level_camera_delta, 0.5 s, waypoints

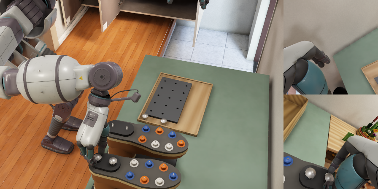R -138 852 631, 1 100 0, -49 0 -87, 12, tips 21 34 153, 24 78 155, 9 56 78. L 187 707 1304, 0 100 0, -97 0 26, 119, tips 22 14 152, 30 -130 154, 6 -130 154. Base. Camera 1052, 0 69 73, 100 0 0

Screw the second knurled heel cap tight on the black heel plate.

R501498498499390500505t501498500i499506500m500497510 L499499500500500500500 B500500500
